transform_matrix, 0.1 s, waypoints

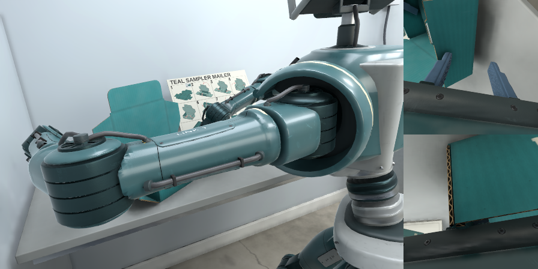R 487 -58 28, 56 -4 -83, 8 100 0, 9. L 525 273 94, 15 -66 -74, 24 75 -62, 62. Base. Camera -53 646 421, 54 -77 -33, -83 -56 -7
right matrix: -0.824 0.085 0.561 0.487 0.073 0.996 -0.044 -0.058 -0.563 0.005 -0.827 0.028; gripper: 0.009
left matrix: -0.959 0.241 0.149 0.525 0.086 0.749 -0.657 0.273 -0.269 -0.617 -0.739 0.094; gripper: 0.062
base: 0.000 0.000 0.000

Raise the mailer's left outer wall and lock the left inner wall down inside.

right matrix: -0.806 0.101 0.583 0.489 0.083 0.995 -0.058 -0.062 -0.586 0.002 -0.811 0.012; gripper: 0.007
left matrix: -0.919 0.320 0.228 0.525 0.082 0.723 -0.685 0.237 -0.385 -0.612 -0.691 0.094; gripper: 0.078
